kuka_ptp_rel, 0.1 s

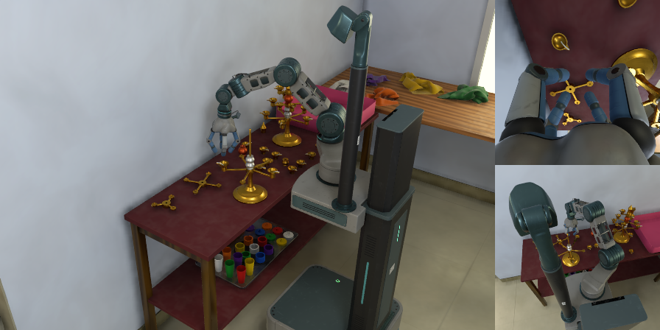R joints 51 -71 38 84 -5 55 -109, 595 48 147, 3 7 -100, -69 72 3, 46, tips 0 -33 157, 33 0 157, 0 32 157, -32 0 157. Torso joints 594. Base. Camera -709 1617 1273, 51 -69 -51, -80 -60 0

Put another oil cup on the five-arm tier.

PTP_REL {A1 -0.32, A2 1.39, A3 3.89, A4 -2.45, A5 1.20, A6 -1.06, A7 5.84}
GRIP(45.8)
SET_torso({t1 1.8})
